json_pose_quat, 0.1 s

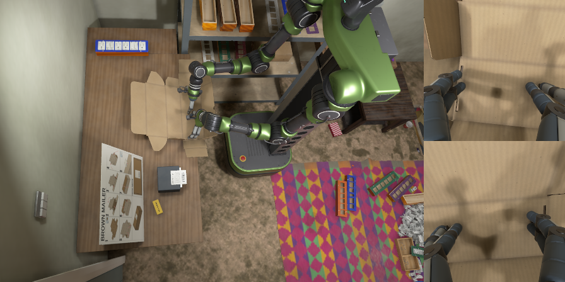R 569 -89 819, 17 -3 -98, -3 -100 2, 113, tips 0 -66 145, 12 63 146, -12 65 146. L 570 67 821, 39 3 -92, -3 -100 -5, 107, tips 0 64 145, 12 -63 146, -12 -58 147. Base. Camera 732 650 2367, -16 -30 -94, -98 12 13
{"right": {"position": [0.569, -0.089, 0.819], "rotation": [0.012, 0.996, -0.012, 0.088], "gripper": 0.113, "thumb": [0.000, -0.066, 0.145], "index": [0.012, 0.063, 0.146], "middle": [-0.012, 0.065, 0.146]}, "left": {"position": [0.570, 0.067, 0.821], "rotation": [0.021, -0.979, 0.017, -0.201], "gripper": 0.107, "thumb": [0.000, 0.064, 0.145], "index": [0.012, -0.063, 0.146], "middle": [-0.012, -0.058, 0.147]}, "base": [0.000, 0.000, 0.000]}

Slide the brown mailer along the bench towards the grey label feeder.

{"right": {"position": [0.568, -0.086, 0.814], "rotation": [0.007, 0.996, -0.010, 0.087], "gripper": 0.097, "thumb": [0.000, -0.064, 0.146], "index": [0.012, 0.063, 0.147], "middle": [-0.012, 0.053, 0.148]}, "left": {"position": [0.569, 0.071, 0.816], "rotation": [0.017, -0.980, 0.018, -0.199], "gripper": 0.109, "thumb": [0.000, 0.062, 0.145], "middle": [-0.012, -0.067, 0.146]}, "base": [0.001, 0.011, 0.000]}
